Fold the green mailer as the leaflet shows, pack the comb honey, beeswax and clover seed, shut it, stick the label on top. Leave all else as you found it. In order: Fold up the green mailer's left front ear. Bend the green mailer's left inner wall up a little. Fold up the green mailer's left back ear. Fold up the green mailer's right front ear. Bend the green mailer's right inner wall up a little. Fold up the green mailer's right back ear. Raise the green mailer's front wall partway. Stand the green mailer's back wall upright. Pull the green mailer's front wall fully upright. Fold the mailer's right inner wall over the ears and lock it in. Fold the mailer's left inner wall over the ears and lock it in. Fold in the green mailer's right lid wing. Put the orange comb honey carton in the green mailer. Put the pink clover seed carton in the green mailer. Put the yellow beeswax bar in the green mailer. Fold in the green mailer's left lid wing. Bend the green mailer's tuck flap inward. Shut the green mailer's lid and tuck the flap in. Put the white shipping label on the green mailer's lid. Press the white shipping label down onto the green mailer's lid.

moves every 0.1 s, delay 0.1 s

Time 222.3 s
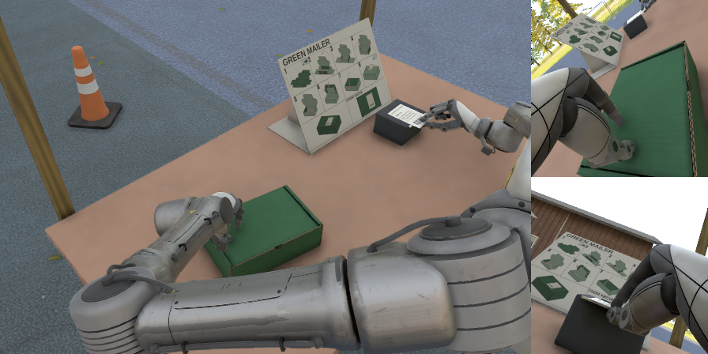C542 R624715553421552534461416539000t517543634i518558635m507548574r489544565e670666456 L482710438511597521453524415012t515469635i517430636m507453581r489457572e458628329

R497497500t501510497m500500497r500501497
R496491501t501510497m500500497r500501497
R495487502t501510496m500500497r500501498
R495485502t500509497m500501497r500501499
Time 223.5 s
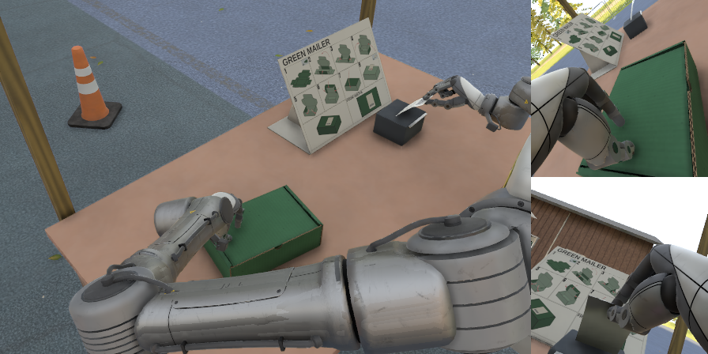C542 R622694554422553534461417539000t518545633i518557635m507549568r489546560e683664449 L482710438511597521453524415012t515470634i517430636m507453581r489457572e458628329

R485479487e513499489
R476488478501501501500e511505483
R469495471500502501500 Lt498511502
R466498468500502500500
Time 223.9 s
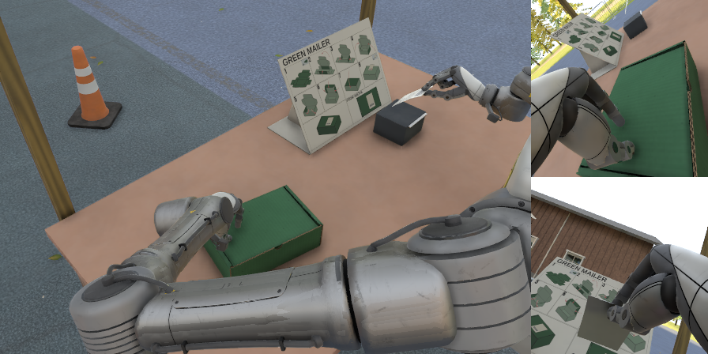C542 R617686549422552534461416539000t518545633i518557635m507549568r489546560e690663444 L482710438511597521453524415012t515470634i517430636m507453581r489457572e458628329

R464500468500502500500
R464500468501502500500e503506484
R464499468501502500500e503504487
R465499467500502500500e503503489
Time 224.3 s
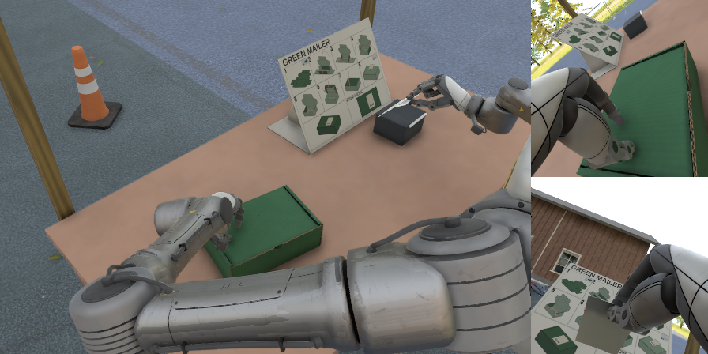C542 R602685537423552537462417540000t518545633i518557635m507549568r489546560e693666436 L482710438511597521453524415012t515470634i517430636m507453581r489457572e458628329

R465500467500502501500e502503492
R464500467e501502495
R464499468500502500500e499502499
R464499468
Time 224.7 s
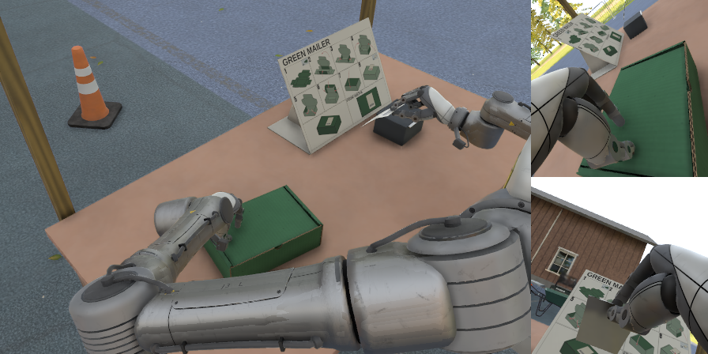C542 R588685523424552539464416541000t518545633i518557635m507549568r489546560e694667432 L482710438511597521453524415012t515470634i517430636m507453581r489457572e458628329

R465499467500502500500
R464500467
R464500468500502500500e489506504
R465499468500502500500e486508503
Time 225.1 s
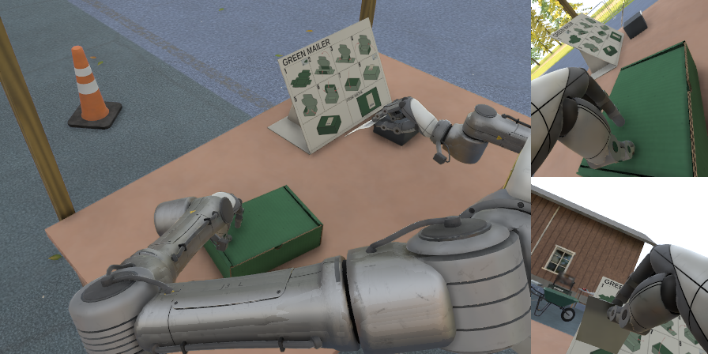C542 R573685510425552542465416542000t518545633i518557635m507549568r489546560e693668433 L482710438511597521453524415012t515470634i517430636m507453581r489457572e458628329

R465499468500502500500e484510502
R465500468e481512502
R464500467500502500500e478515500
R464499468e475516497
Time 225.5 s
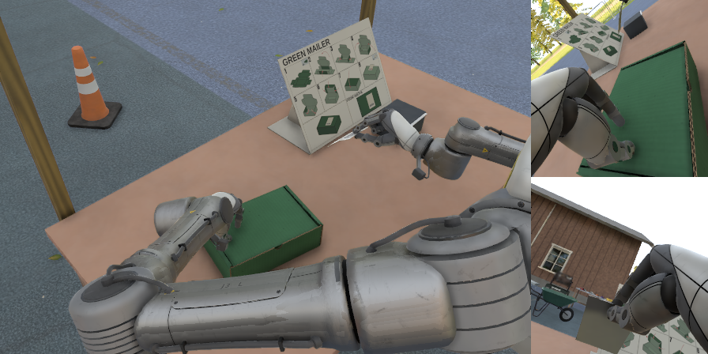C542 R559685497427552544467416543000t518545633i518557635m507549568r489546560e686672433 L482710438511597521453524415012t515470634i517430636m507453581r489457572e458628329

R465500468500502499500e473517494
R465500468500502499500
R465500467500502500500
R464499468
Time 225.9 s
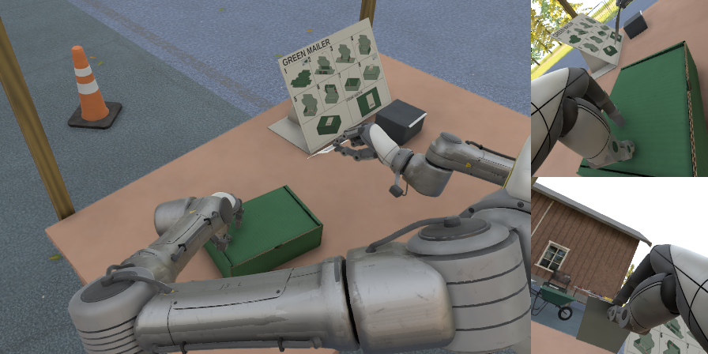C542 R544685484429552546468416545000t518545633i518557635m507549568r489546560e675679431 L482710438511597521453524415012t515469634i517430636m507453581r489457572e458628329

R465500468500502500500e466518482
R465500468e464518478
R465500468500502500500e463517476
R465500468500502500500e463514477
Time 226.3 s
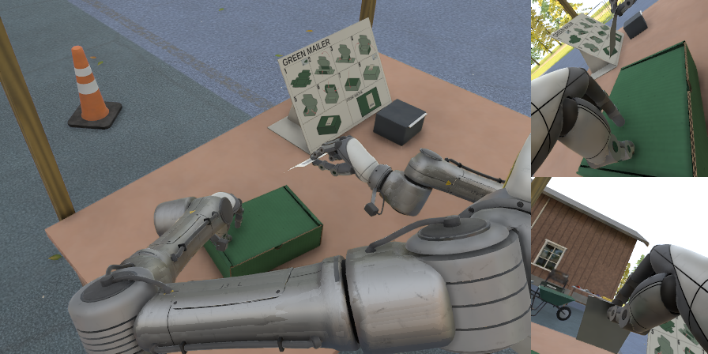C542 R530685471430552549469416545000t518545633i518557635m507549568r489546560e661687423 L482710438511597521453524415012t515469634i517430636m507453581r489457572e458628329

R465500468500502500500e463511475
R465500468500502500500e464507485 Lt498512501
R466500468e465503503
R466501470499502500500e465499517
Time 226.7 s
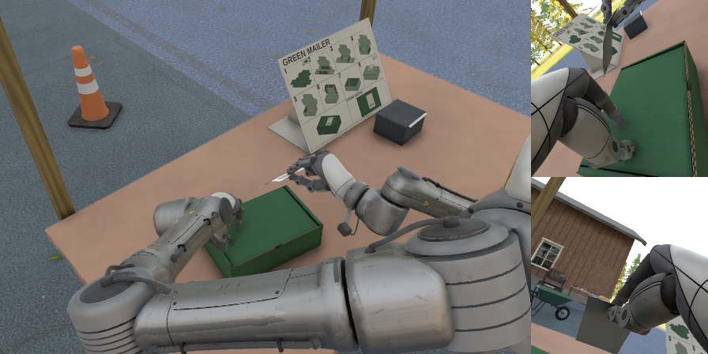C542 R515685458431552551471416546000t518545633i518557635m507549568r489546560e646691414 L482710438511597521453524415011t515469634i517430636m507453581r489457572e458628329

R474506477e472497519
R485512486e482496517
R495512494e493497512
Re497498506
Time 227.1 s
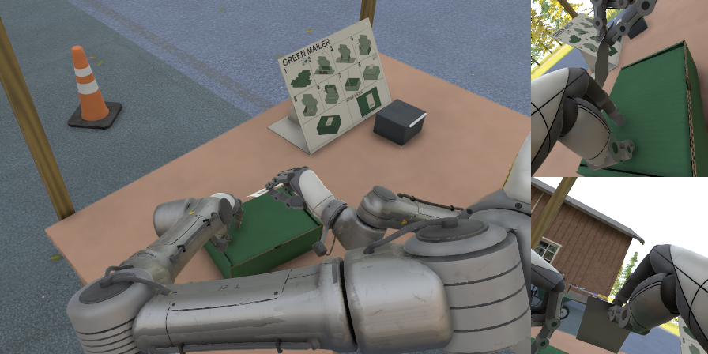C542 R504688448432552552472416547000t518545633i518557635m507549568r489546560e634691420 L481710438512597521453524415011t515469633i517430636m507453581r489457572e458628329

hold
hold
hold
Lt498512503
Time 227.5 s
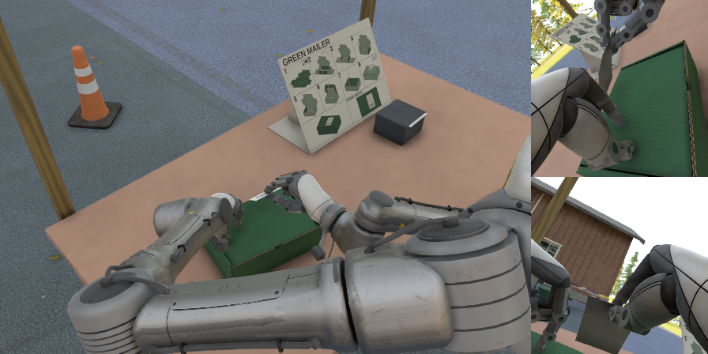C542 R504689448432552552472416547000t518545633i518557635m507549568r489546560e634690421 L482710438512597521453524415011t515469633i517430636m507453581r489457572e458628329

hold
R502500501
Lt498513502
hold
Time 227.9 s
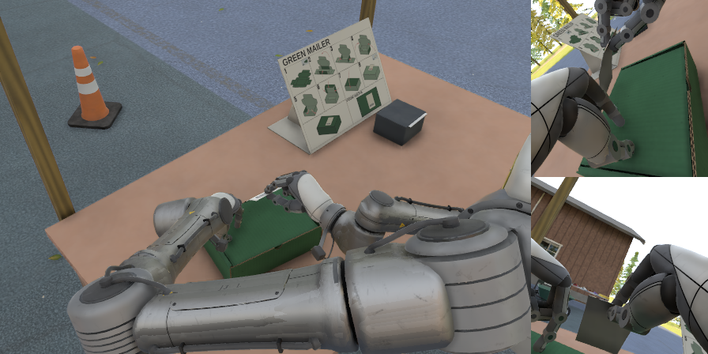C542 R504689448432552552472416547000t518545633i518557635m507549568r489546560e634690421 L481710438512597521453524415011t515469634i517430636m507453581r489457572e458628329

hold
R500507500
R501513500 Lt498514502
R503515497 Lt498514501
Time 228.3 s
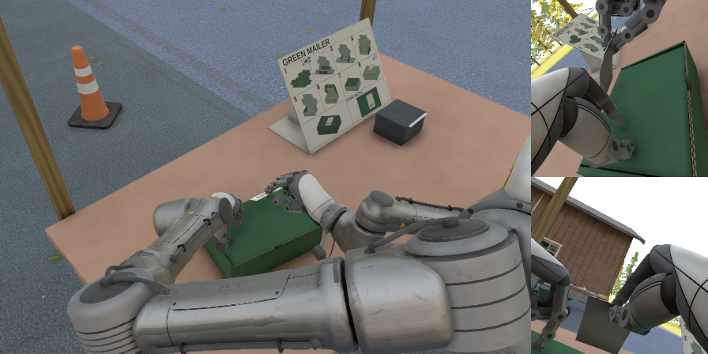C542 R504690448432552552472416547000t518545633i518557635m507549568r489546560e635690421 L482710438512597521453524415011t515469634i517430636m507453581r489457572e458628329

R505513493
R505513491
R505513491
R505513492
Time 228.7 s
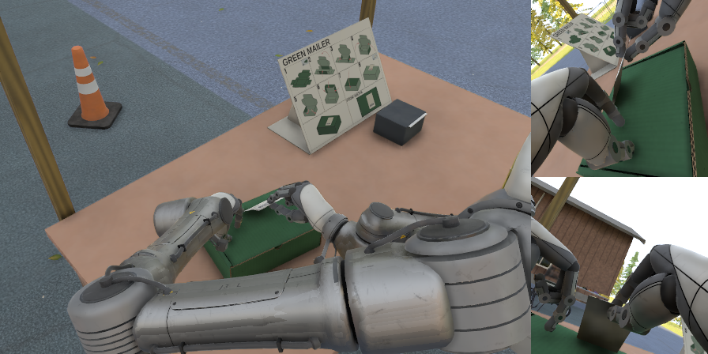C542 R505696445432552552472416547000t518545633i518557635m507549568r489546560e636691418 L482710438512597521453524415012t515469634i517430636m507453581r489457572e458628329

R505513493
R504514494
R504514494t501505498i501492497
R504513495t500502499i500497499
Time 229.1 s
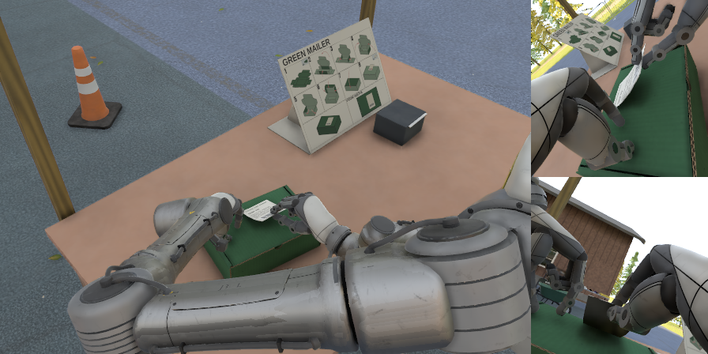C542 R507702442432552552472416547000t518545633i518557635m507549568r489546560e638692415 L482710438512597521453524415012t515469634i517430636m507453581r489457572e458628329

R503512496t500499500i500501500 L502507498t497516502i499497500
L502505498i500497500
R500501501t500499500i500501500 L502502499t497517502
R499497502t500499500i500501500 L503500499
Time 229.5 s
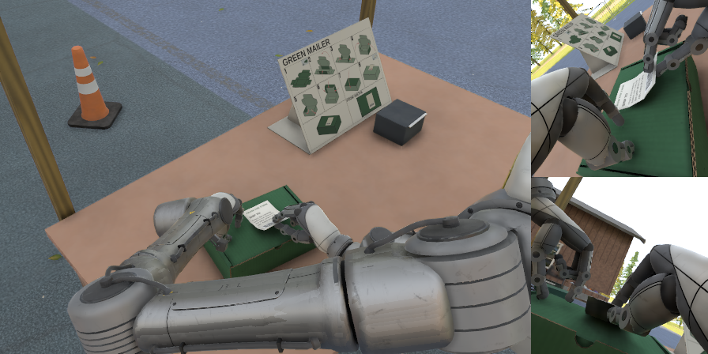C542 R508706441432552552472416547000t517544633i518558635m507549568r489546560e638692413 L482710438512597521453524415013t515470634i516428636m507453581r489457572e458628329

R499496502t500497500i500503500 L503498499
R500496501t499492500i499508500m500499503r500499503 L502491498
R500496501t498488500i499509500m500498505r500499506 L503485500
Rt498488500i499508500m500499508r500499507 L511486511t501496500
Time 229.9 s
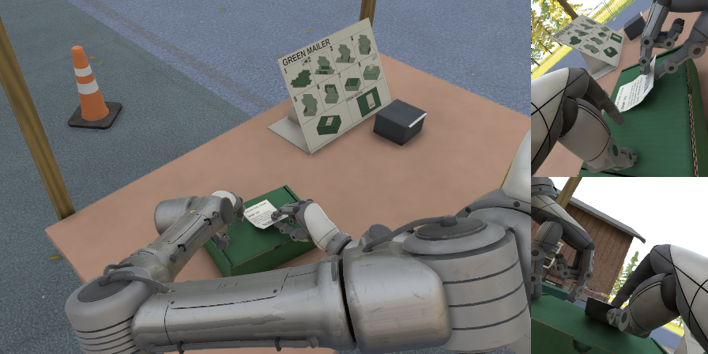C542 R508706442432552552472417547000t517540633i518561635m507548568r489546560e638692414 L482709438512597521453524415027t513483635i517427636m507453581r489457572e457627329

Rt498490501m500500505r500499506 L520493521t502488499
Rm500500503r500499505 L525498527t502488499
Rm500500502r500499504 L525499528t501492499
Ri499500500m500500502 L524499528
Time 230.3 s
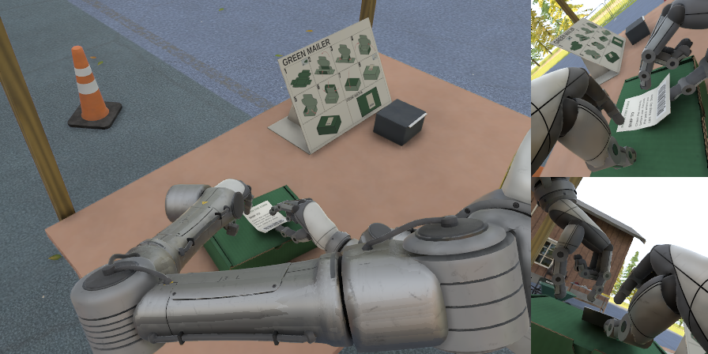C542 R507705442432552552472417547014t515527634i517569635m507547576r489544569e638692414 L488705445512597521453524415019t514476635i517427636m507453581r489457572e458628334

Rt500501500m500500502 L524499527
Rt500502500m500500502 L522500525
R502499500t501503500m500500502 L519502521
Rt501504500m500500502 L513506514
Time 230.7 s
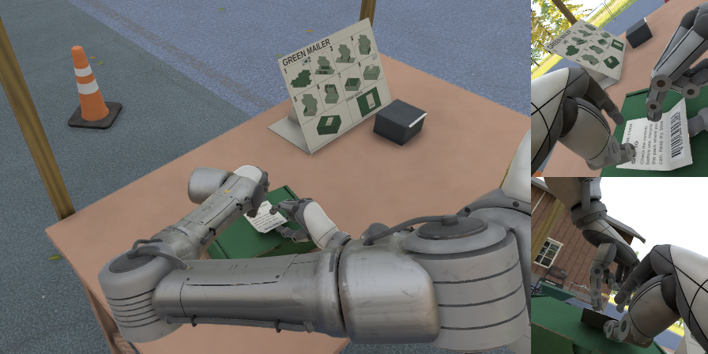C542 R507705442432552552472417547014t515527634i516569635m507547578r489544571e638692414 L497705456512597521453524415016t515472634i517427636m507453581r489457572e463633344

L508511507
Rt500503500 L503514502e505505507
R501499499501500500500 L502514500e504504506
L501510499e503503504
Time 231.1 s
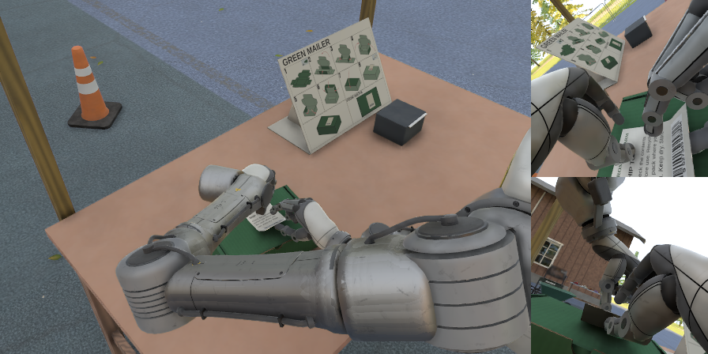C542 R507705442432552552472417547010t515531634i516569635m507547580r489544571e638692414 L501709461512597521453524415015t515472634i517427636m507453581r489457572e466636349

Rt500501500 Le503504502
hold
R500501501 Lt499503501
Lt499504501
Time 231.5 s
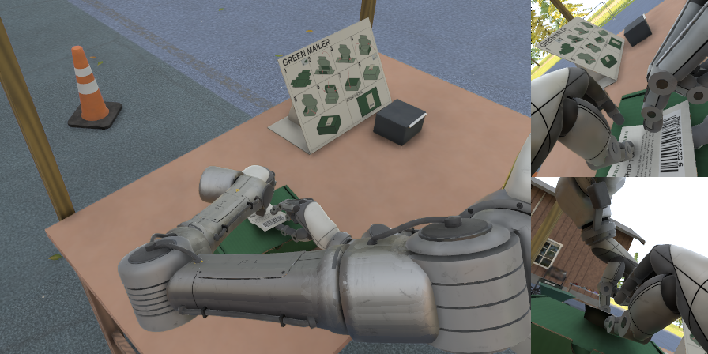C542 R508705442432552552472416546009t516532634i516569635m507547580r489544571e638692414 L500710460511597521453524415013t515470634i517427636m507453581r489457572e466636349

hold
R501499500
R502499498 L501509500t499505501
R504499496t500499500 L501509501
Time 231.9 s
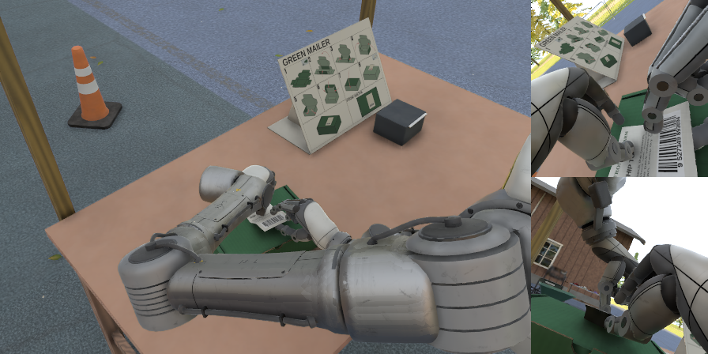C542 R508705442432552552472416546009t516533634i516569635m507547580r489544571e638692414 L500710461511597520453523415014t515470633i517427636m507453581r489457572e466636350

R504499494
R505498493 L500510502t499506502
R506498491 L500510502
R506499493t500501500 L500510502
